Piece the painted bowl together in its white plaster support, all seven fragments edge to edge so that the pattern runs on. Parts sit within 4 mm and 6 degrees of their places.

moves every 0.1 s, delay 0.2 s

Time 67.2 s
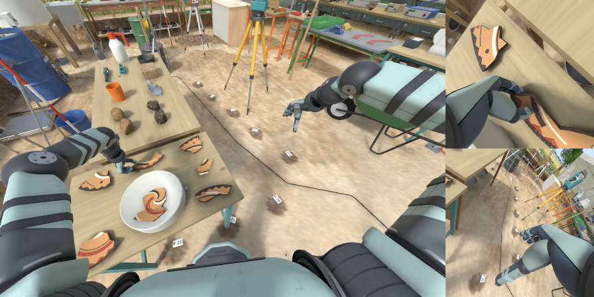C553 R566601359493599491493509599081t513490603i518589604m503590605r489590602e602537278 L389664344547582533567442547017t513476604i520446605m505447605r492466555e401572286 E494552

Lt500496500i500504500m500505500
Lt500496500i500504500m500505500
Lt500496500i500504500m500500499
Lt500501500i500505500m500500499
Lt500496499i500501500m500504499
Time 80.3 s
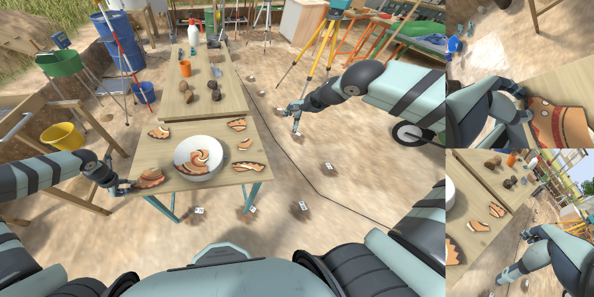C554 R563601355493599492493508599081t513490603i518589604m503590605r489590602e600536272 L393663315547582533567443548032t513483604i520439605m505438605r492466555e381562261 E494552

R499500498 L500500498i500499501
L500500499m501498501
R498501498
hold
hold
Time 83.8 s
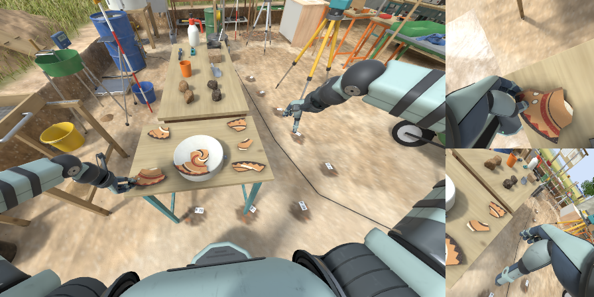C554 R563601355494599492493508599081t513490603i518589604m503590605r489590602e600536272 L398654319565561546549420535003t513464603i519448604m505449604r492466550e374564247 E494552

L498452498503500496500t500486494m500507498r499499498
L498451498
L498455497500500499500
L498471497500500499500
hold
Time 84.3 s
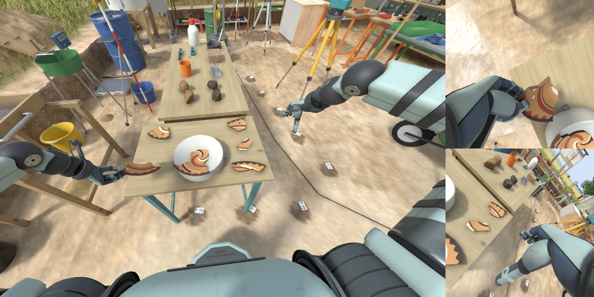C554 R563601355493599492493508599081t513490603i518589604m503590605r489590602e600536272 L398628319568554549544416531004t515465603i519447604m505450605r491465547e372559237 E494552

hold
Lt498485494r500499500
hold
hold
L497499497
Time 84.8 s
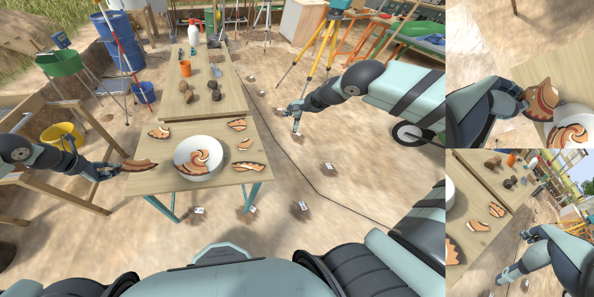C554 R563601355493599492493508599081t513490603i518589604m503590605r489590602e600536272 L398626319569554549544416531004t514465604i519447604m505450605r491464547e372558237 E494552

hold
hold
hold
B498497500
B491488501
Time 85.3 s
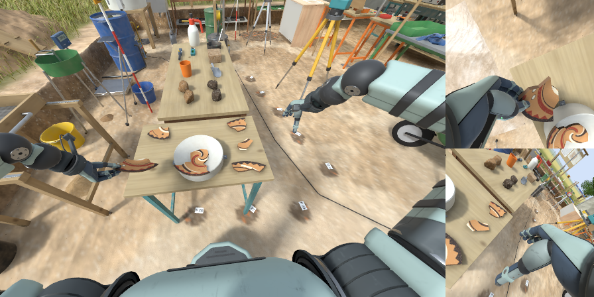C554 R563601355493599492493508599081t513490603i518589604m503590605r489590602e600536272 L398626319569554549544416531004t514465604i519447604m505450605r491464547e372558237 E494552

B482475502
B475462503
Lt497486493 B472454505
B471452505
L500497493 B472456503
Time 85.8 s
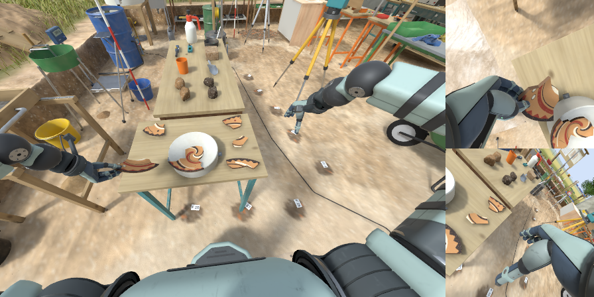C554 R566601352494599492493508599081t513490603i518589604m503590605r489590602e606537267 L401626316569554548544416531004t514465604i519447604m505450605r491464547e376559232 E494552

B476463503
L482506495 B485472505
B495486500
R480501503
L484507508
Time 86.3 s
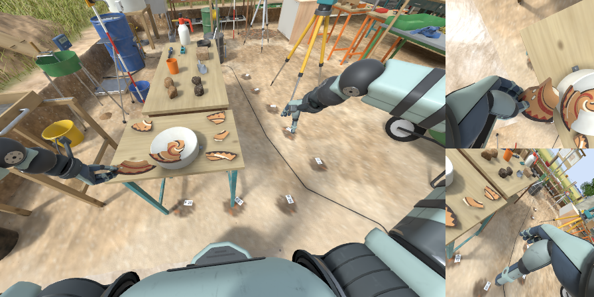C553 R556601354493599493493506600081t513490603i518589604m503590605r489590602e588535274 L391624317569554549544416530004t513465603i519447604m505449605r491464547e361561236 E494552

L489504504
L498496497
R506496488
hold
R511500485 L508488487
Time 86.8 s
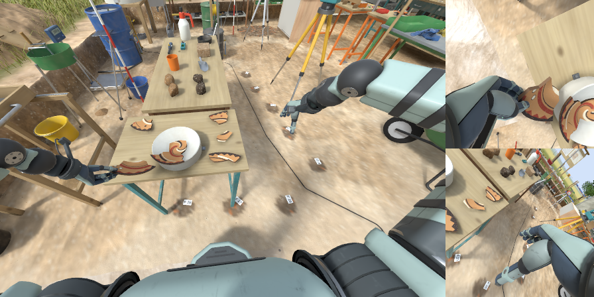C555 R563601349495600492493508599081t513490603i518589604m503590605r489590602e603535262 L398628313570553548542415532004t513465603i519447604m505449605r491464547e374561225 E494552

L502492490
R493505489497498500500 L493497492e509484531
R497499493500500500500 L496498494500499500500e510480530 B500500500
R495498499500501500500 Le510479529
R482502503498500499500 L485505503500499498500 B500500500
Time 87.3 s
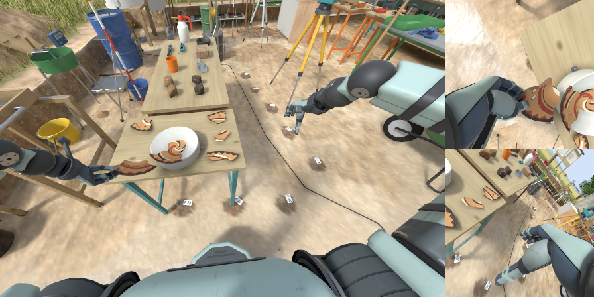C554 R561600351492599494494506600081t513490603i518589604m503590605r489590602e595536267 L396624314569554549545416530004t513465603i519447604m505449605r491464547e365562230 E494552

R479504505 L495506511500495496500
L517501517501491494500
L540499521503487492500
L553500523505483490500
L559502523506481488500
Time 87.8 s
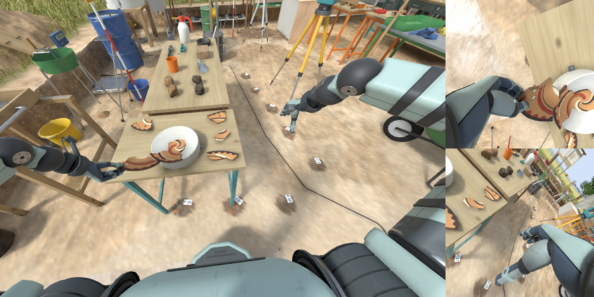C554 R559601352494599492494507600081t513490603i518589604m503590605r489590602e595535268 L405626321567547557533412534004t513465603i519447604m506449605r491464547e368561233 E494552

R502498493 L562506522507480488500
R502499494 L562511522508480489500
L559516523509479489500e534501573
L555524524510479489500e541514578
L550533523511479489500e548524578
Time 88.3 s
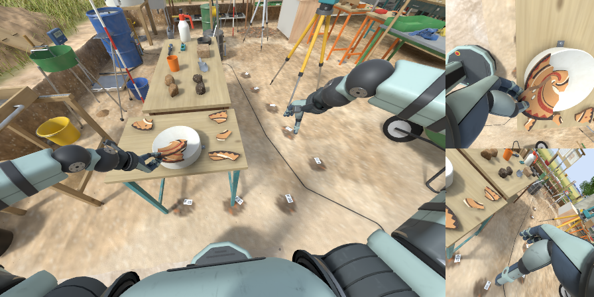C554 R562600350493600493494507600081t513490603i518589604m503590605r489590602e598536265 L437630337548527583503404529004t513465603i519447604m506449605r491464547e374561250 E494552

L533538518509482491500
L515539513507486493500
L503527508505492496500
R493500499 L497511501
hold
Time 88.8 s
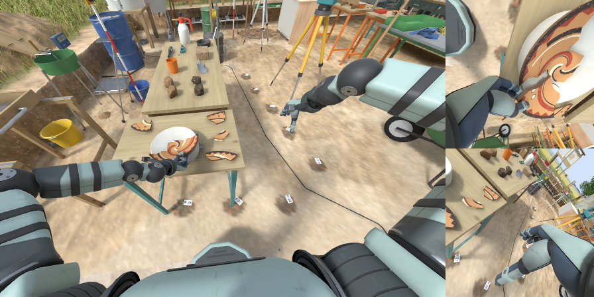C554 R558602352493599492494507600081t513490603i518589604m503590605r489590602e591534269 L450646346524510597483402514004t513465603i519447604m506449605r491464547e381575269 E494552

hold
L502499492502502500500
L506499490503504498500m499508496
L507499489504504497500
L505501490504504497500
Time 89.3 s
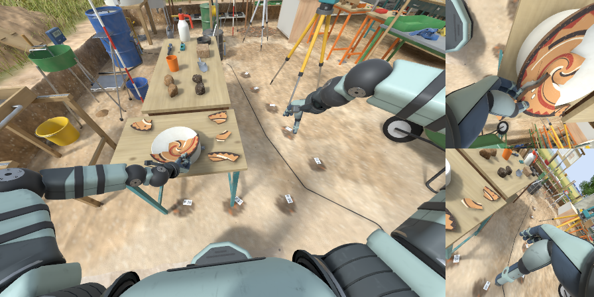C555 R562600350493600493494507600081t513490603i518589604m503590605r489590602e600536263 L456645343526507596481403513004t513465603i519447604m505449605r491464547e386575266 E494552

L501506494
L496509499
L493510502
L490511503
L491511505
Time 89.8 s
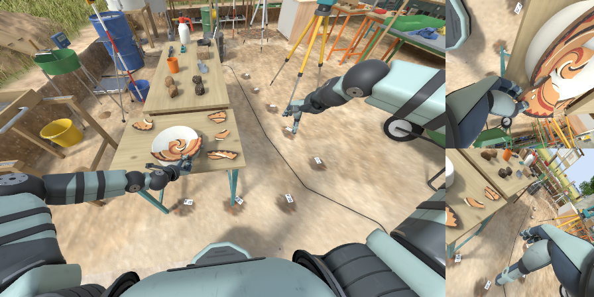C554 R559600353492600493494506600081t513490603i518589604m503590605r489590602e592535272 L453646345529503596479403509004t512465603i519447604m505449605r491464547e380579271 E494552

L492508502500501500500
L493503497
L494501493500501500500t500490496i500503499m500506497
Lt500496499i500501500m500502499
L501500495t500501500i500499500m500499500
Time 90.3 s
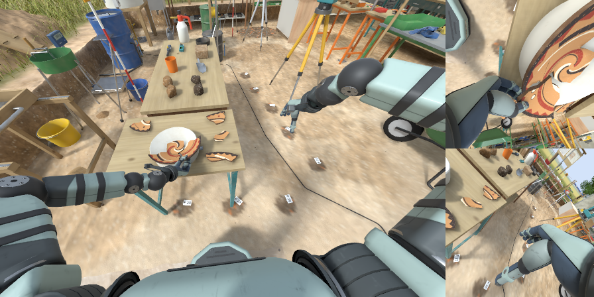C554 R559601352494600492494507600081t513490603i518589604m503590605r489590602e594534267 L453649343529504595479403510004t512465603i520447604m505449605r491464547e382579266 E494552

hold
Li500499500m500499500
Lt500501500i500499500m500499500
Lt499503500i500497500m500497500
L495504499500501500500t499505500i500496500m500496500
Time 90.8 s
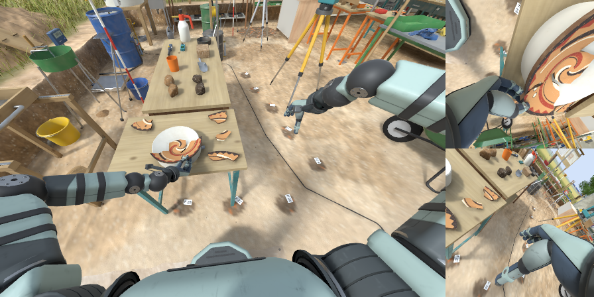C554 R562600351493600493494506600081t513490603i518589604m503590605r489590602e598536265 L455648343530504595479403510008t512467604i520445605m505447605r491464547e383579267 E494552

Lt500505500m500498500r500501501
Lt500507500m500499500r500501504
L494507502t501506501i500499501r500501504
L499503496t501505501i500500501r500501505
L504499488i500501500r500501504
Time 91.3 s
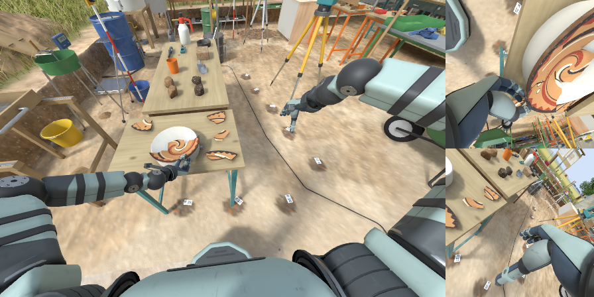C554 R558601353493599492494507600081t513490603i518589604m503590605r489590602e591535270 L451649345530504595479403510020t512475604i520440605m505444605r491465550e380579268 E494552

L509497482t500502500i500502500r500501504
L512494480i500503500
L512484483
L508472487
L503463492
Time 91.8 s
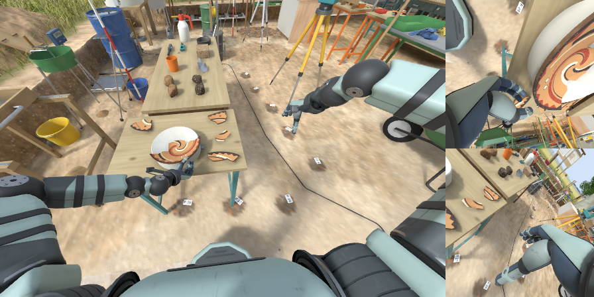C554 R561601350494600493494507600081t513490603i518589604m503590605r489590602e599535265 L460645336530504595479403511022t512478604i520443605m505444605r491466555e384577265 E494552

L500461495
L497477498
L494495501
hold
L489507504
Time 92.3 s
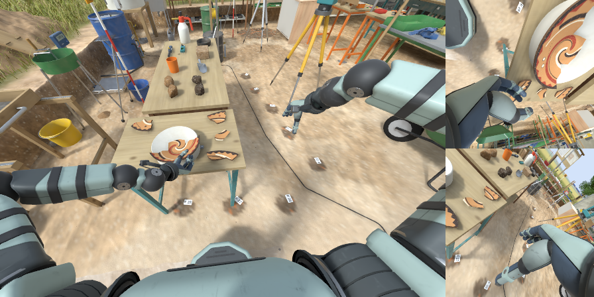C554 R559601352492599493494506600081t513490603i518589604m503590605r489590602e593535270 L459629337530503595480403510022t512478604i520444605m505444605r491466555e377568267 E494552

hold
Rr500499500
Ri501500500m501500500r500483501
Ri502500500r501456489
Rm502500500r502447464
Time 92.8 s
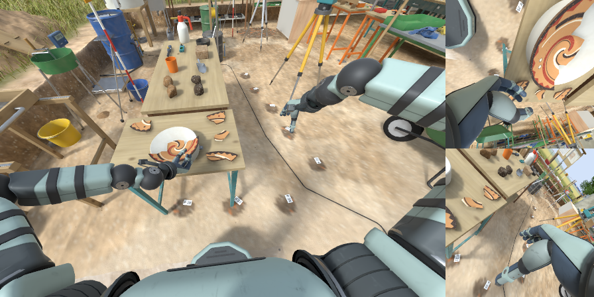C554 R559601352494600492494507600081t513490603i518589604m504590605r489585603e594535267 L458630337530504595479403511022t512478604i520444605m505444605r491466555e379568263 E494552

Rr502465456
Rr501488467
hold
Rr500500495
hold
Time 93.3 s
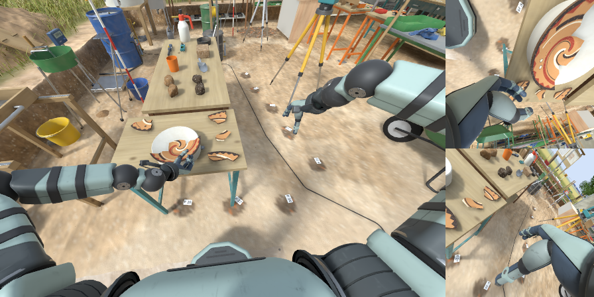C554 R561601351493600493494507600081t513489603i520589604m505590605r491534558e597536265 L461630335530503595479403510022t512478604i520444605m505444605r491466555e381568264 E494552

B504497506
B511493517
B518488529
B525484539
B533479551
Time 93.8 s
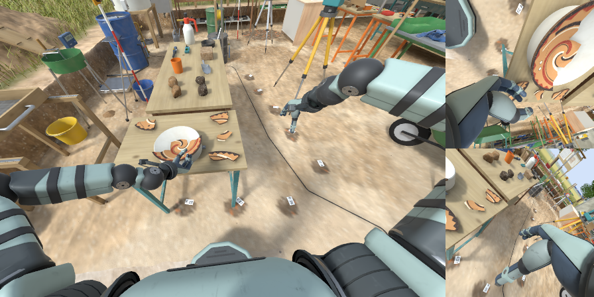C554 R558601353493599493494507600081t513489603i520589604m505590605r491534556e592535271 L458630338530503595479403510022t512478604i520444605m505444605r491466555e378569265 E494552

B543471563
L498498489 B554461572
B561455580
R509512496 B558459585
R507509505 L509504508 B548469580
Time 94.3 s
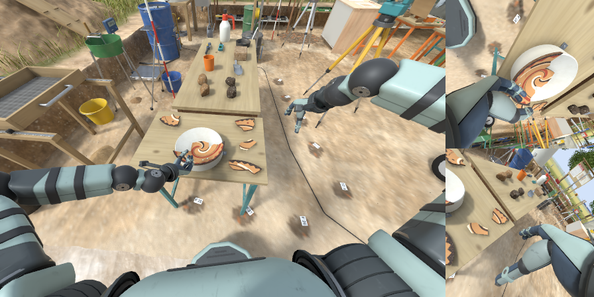C554 R565598351494600494494505600081t513489603i520589604m505590605r491534556e605537267 L464630336530502595478403510022t512478604i520444605m505444605r491466555e389568268 E494552

R495501508 L496504508 B541478574
R491501510 B539483572
R500506512500500499500 L498505509 B535484568
B531484560
B526485551
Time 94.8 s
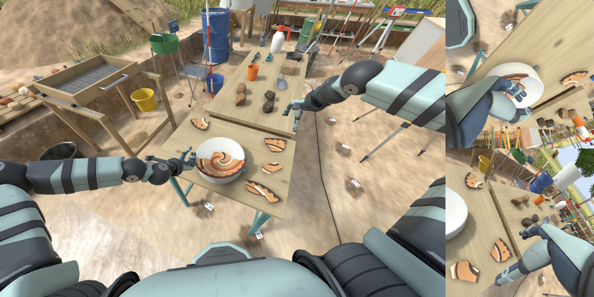C553 R567601359494600492493507600081t513489603i520589604m505590605r491534556e605537277 L467631344531504595478403511022t512478604i520444605m505444605r491466555e395567277 E494552

B520487540
L497498496 B513490528
R495497498 B507494516
hold
hold
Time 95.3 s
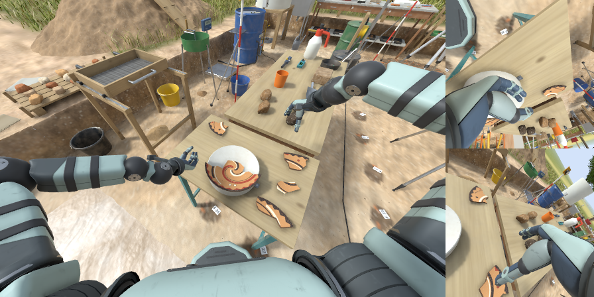C553 R567601359493600493494507600081t513489603i520589604m505590605r491534556e603537277 L467630344531504595479403510022t512478604i520444605m505444605r491466555e393567278 E494552

hold
hold
hold
hold
hold
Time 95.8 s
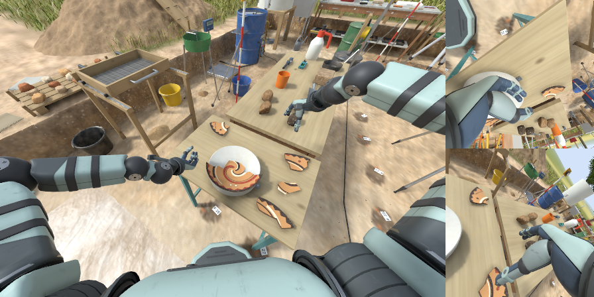C553 R567601359493600493494507600081t513489603i520589604m505590605r491534556e603538278 L467630344531504595479403510022t512478604i520444605m505444605r491466555e394567279 E494552

hold
hold
R509509498498509500500t500503501i500494501m500497500 L493489500498506507500
R519521498495519500500t500506501i500491501m500493500 L483479502495513514500
R527529498492527500500t500509501i500489501m500491500 L469472505493517521500
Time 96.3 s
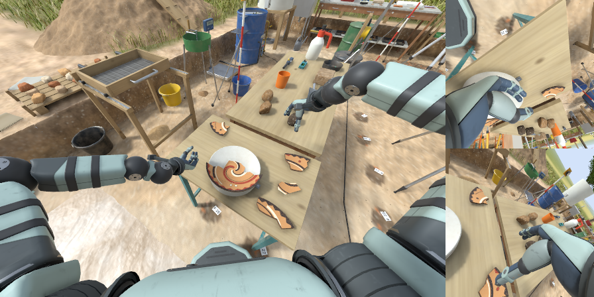C553 R569602359493599492499508600081t513490603i520587605m505589605r491534556e603538278 L466629344534506594483402512022t512478604i520444605m505444605r491466555e393564278 E494552

R532533497490532501500t500510500i500490500m500490500 L457468507493521526500
R535536497490535502500t500511500i500489500m500489500 L449465508495522528500
R535536497491536503500t500511500i500489500m500489500 L446466508497522528500
R535535496491536505500t500511500i500489500m500489500 L445467508500523529500
R535535496492536506500t500511500i500496500m500489500 L444467509502523529500
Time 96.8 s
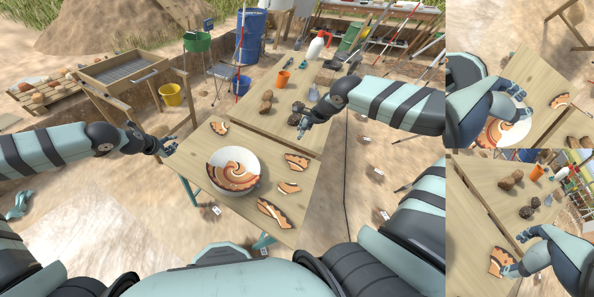C553 R584618358484597483547523585057t513504604i520571606m505575605r491534556e600541284 L447615347555532577528406520022t512478604i520444605m505444605r491466555e391549269 E494552

R535535496493535507500t500504500i500496500m500495500 L444467509505522528500
R533534495494535508500t500503500m500495500 L446469508507521526500
R532534495495535509500t499500500i500499500m500499500 L453474506507518522500e498494489
R530535495496535509500t500509499i500495499m500495499r500500499 L464479504506514516500
R528536495497535509500t500501500i500499500m500499500 L480488502503508509500
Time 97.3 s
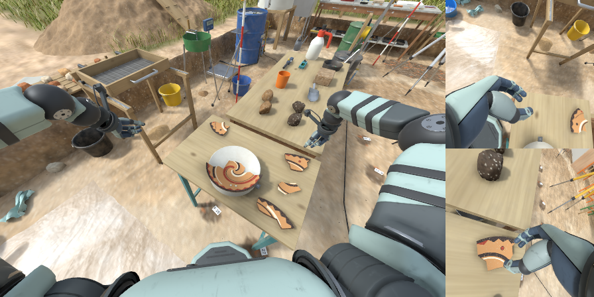C553 R603639357458590489586543528036t513514605i520563606m505563605r491534556e598555294 L416598351559559556575435490022t512478604i520444605m505444605r491466555e391537259 E494552

R524534495499534509500t500503500i500498500m500498500
R518530496500529508500t500499500i500501500m500501500
R511524496501522507500i500501500m500501500
R504512497501512503500 L500499498501500500500
R500503498
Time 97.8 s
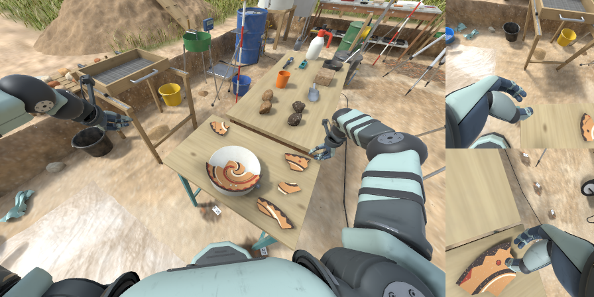C553 R613656356445582515580557479031t513518604i520561605m505561605r491534555e597571297 L411595352558562553579441483022t512478604i520444605m505444605r491466555e390537257 E494552

R498499499500500500500
L499500499
hold
R500499498
hold
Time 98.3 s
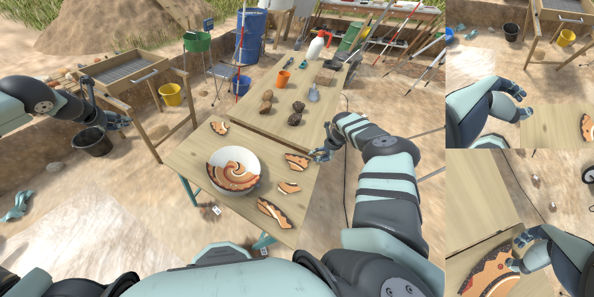C553 R614657356445582517578557476032t513517604i520561605m505562605r491534555e597572298 L411595352558561553579441482022t512478604i520444605m505444605r491466555e390537257 E494552

hold
L501499499
hold
L501499499
hold
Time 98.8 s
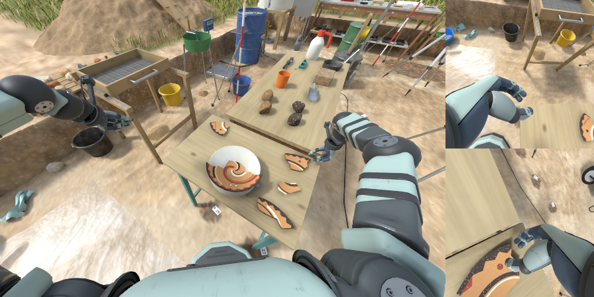C553 R614657356445582517578557476032t513517604i520561605m505562605r491534555e597572297 L411595352558561553579441482022t512478604i520444605m505444605r491466555e391537257 E494552

L500499499
hold
R499502498
R499504497
R499505497
R499505497
R500505497
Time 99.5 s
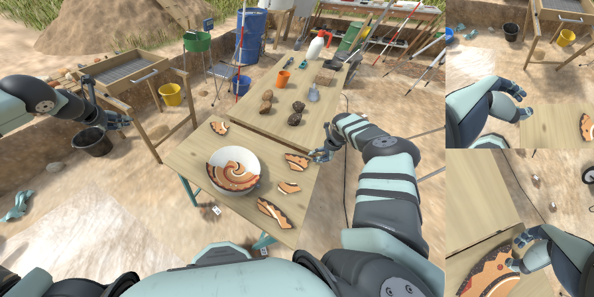C553 R614659355445582516578557476032t513517604i520561605m505562605r491534555e598573297 L411595352558561553579441482022t512478604i520444605m505444605r491466555e391536257 E494552

R500504497501501500500
R499504497
R499505497
R500505498
R500505499
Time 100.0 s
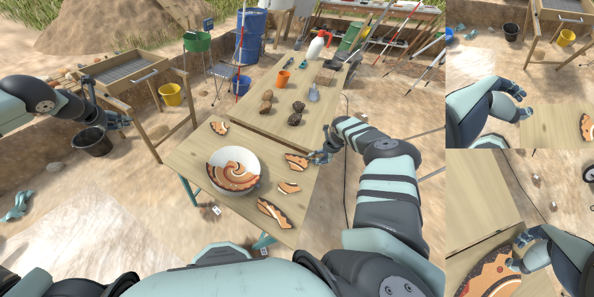C553 R614662355445582518578558476032t513517604i520561605m505562605r491534555e599574296 L411595352558561553579441482022t512478604i520444605m505444605r491466555e391537257 E494552

R499505499
R499505498
R499504498
R499499498
R499498499
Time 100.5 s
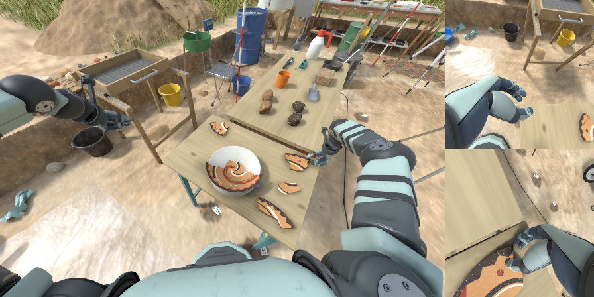C553 R614664355445582518578557476031t513517604i520560605m505561605r491534555e598576297 L411595353558561553579441482022t512478604i520444605m505444605r491466555e391537257 E494552

hold
hold
hold
hold
R492499501
R485499503
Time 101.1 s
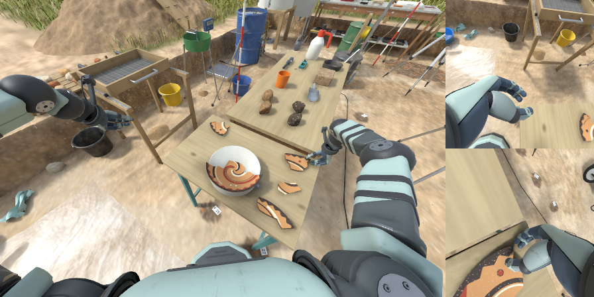C553 R614664355445582518578557476031t513517604i520561605m505561605r491534555e598576297 L411595352558561553579441482022t512478604i520444605m505444605r491466555e391536257 E494552

R483498503
R486498502t500501500i500498500m500499500
R492498501t500505500i500495500m500495500
Ri500499500
Ri500501500m500495500
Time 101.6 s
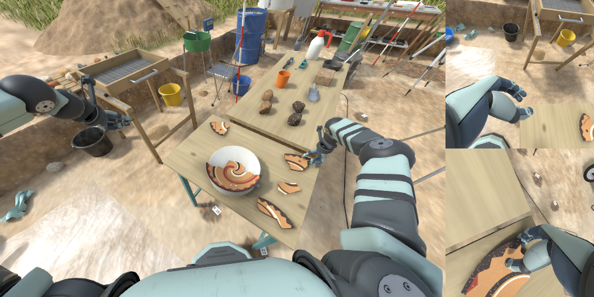C553 R608664357445582518578558476031t513518604i520561605m505561605r491534555e597574298 L411595352558561553579441482022t512478604i520444605m505444605r491466555e391536257 E494552

Rt500503500m500495500
Rt500503500m500501500
Rt500504500m500502500
Rm500502500
Rt500503500
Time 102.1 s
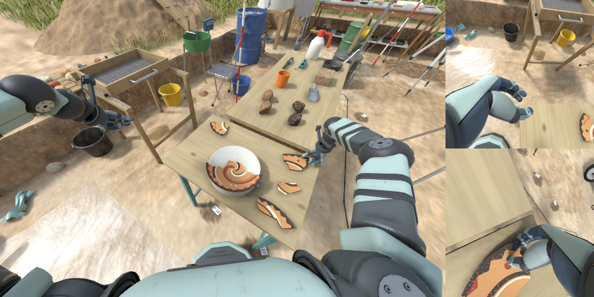C553 R607664357445582518578558476022t513524604i520561605m505557605r491534555e597574298 L411595352558561553579441482022t512478604i520444605m505444605r491466555e391536257 E494552

Rt500503500
Rt500503500
Rt500503500
Rt500503500
Rt500503500
Rt500503500
Rt500503500
Rt500503500
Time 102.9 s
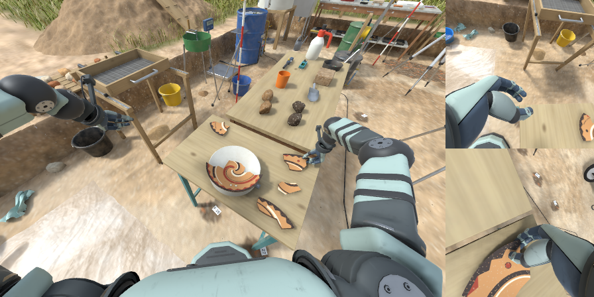C553 R607664357445582518578558476015t513532604i520561605m505558606r491534555e597574298 L411595352558561553579441482022t512478604i520444605m505444605r491466555e391536257 E494552

Rt499503500
Rt499503500
Rt500501500i500499500m500499500
Rt501504498i500496499m500496499
Rt501510495i500493498m500493497r500500498
R499498499500500501500t502515493i499491498m499490496
R496495500502500508500r500500497
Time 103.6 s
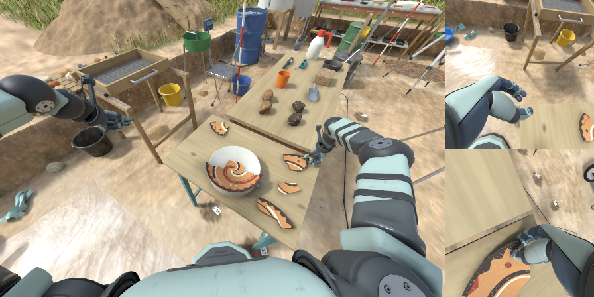C553 R607664357445582518578558476009t513536604i520559605m505557605r491534555e597574298 L411595352558561553579441482022t512478604i520444605m505444605r491466555e391536257 E494552

R492491500505500515500i499494499
R490486499506499518500r500500498
R489480497506499518500r500500498
R487468491505500515500t501511495r500500498
R486457483504500511500
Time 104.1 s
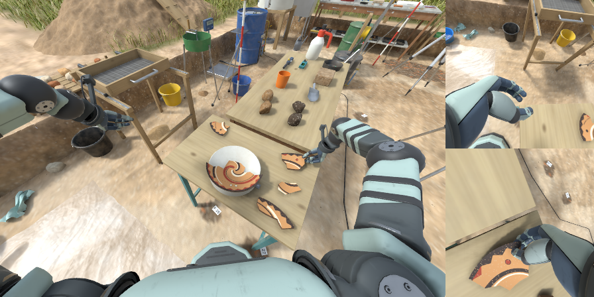C553 R604659357429567522564574480004t513539602i519555604m505555604r491534551e603573293 L411595352558562553579441482022t512478604i520444605m505444605r491466555e391536257 E494552

R485451478503500508500r500501498
R485451475501500506500
R484451475
R485455478
R490472486t501512494i500495499r500501499
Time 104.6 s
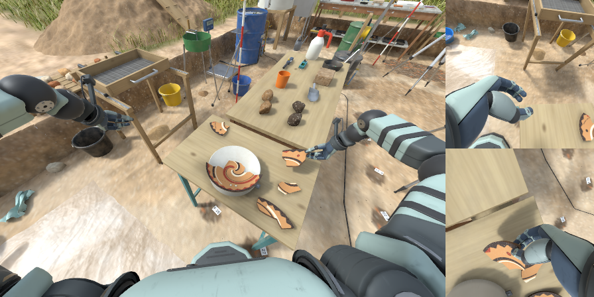C553 R596635348419553526551585484004t513538603i519555604m505554604r491534548e615564276 L411595352558561553579441482022t512478604i520444605m505444605r491466555e390537257 E494552

R496490494
hold
hold
R500499499
hold
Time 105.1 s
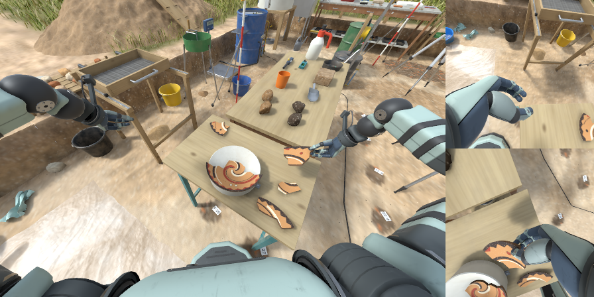C553 R593626344419554525551584484004t513538603i520555604m505554604r491535548e617562272 L411595353558562553579441482022t512478604i520444605m505444605r491466555e391537257 E494552

R499498498
R498498498
hold
hold
hold
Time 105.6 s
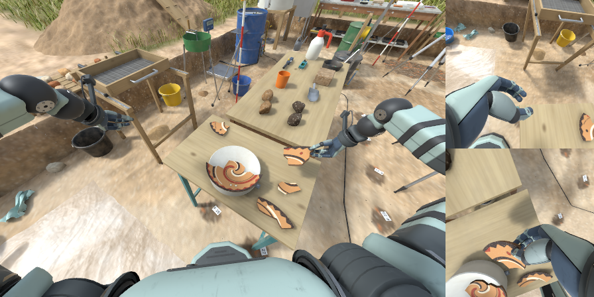C553 R593626343419554525551584484004t513538603i520555604m505554604r491535547e617562272 L411595353558561553579441482022t512478604i520444605m505444605r491466555e391537257 E494552

Rt500512495m501494499r500501499 B502502502
B509508510
B519517521
R495499502500500500500t500513494m499493498 B529525531
B536533539
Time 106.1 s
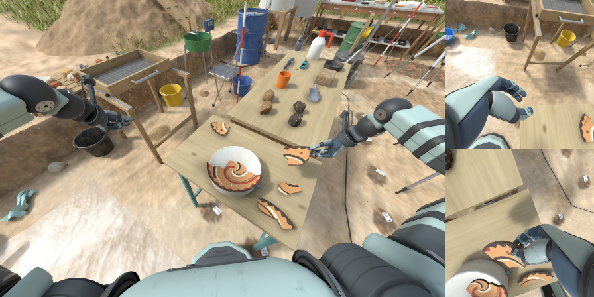C553 R592626344419553525551585485004t513538603i520555604m506555605r491536547e613562276 L411594353558562554579442482022t512478604i520444605m505444605r491466555e387537259 E494552

B542539546
R498498498 B546542549
B549545548
B547544549
B542541548
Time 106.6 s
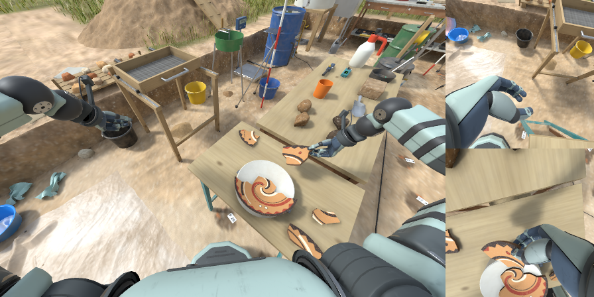C554 R589628340419553525550585483004t512538603i520555604m505555605r491536547e609562267 L408595349557563553579442483022t512478604i520444605m505444605r491466555e378538248 E494552

R489494487 B534537543
R494499487 B527531534
R497502486498498502500 B520521524
R503503487 L507494493 B512509514
hold
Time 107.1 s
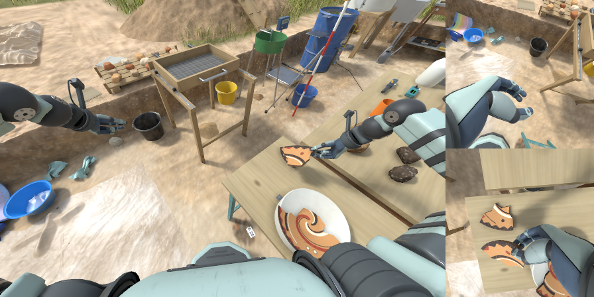C554 R591624335420554526552584485004t512538603i520555604m505554605r491536547e620564257 L410596344559561553578440482022t512478604i520444605m505444605r491466555e386538241 E494552

R508502495500501502500 L506497496
L500500497
hold
L484507502
hold
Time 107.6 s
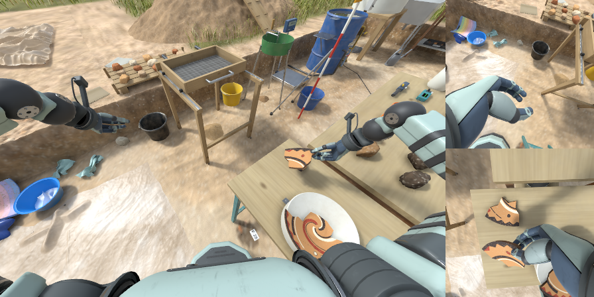C554 R589626337418552526549586485004t512538603i520555604m505555605r491536547e613563263 L408593347558562553579442481022t512478604i520444605m505444605r491466555e381538248 E494552

hold
R499499493 L500497495
R501499491
hold
R498499494501497501500 L500502498500500500500 B501499501
